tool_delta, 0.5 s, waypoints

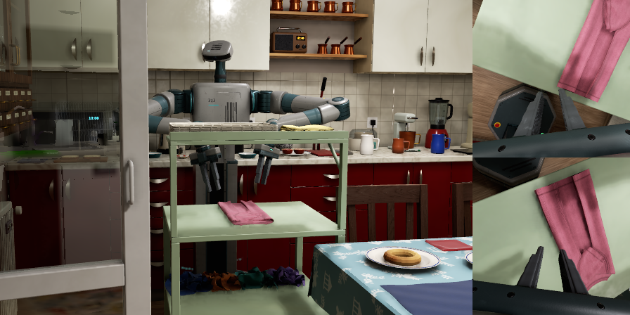R -94 399 2232, 25 96 -7, 90 -26 -35, 32. L 115 399 2419, -20 97 -16, -70 -26 -67, 32. Base. Camera 1301, 0 12 99, 100 -1 0

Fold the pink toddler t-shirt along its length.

R572487524500519572500 L500534536499481429500 B500500500
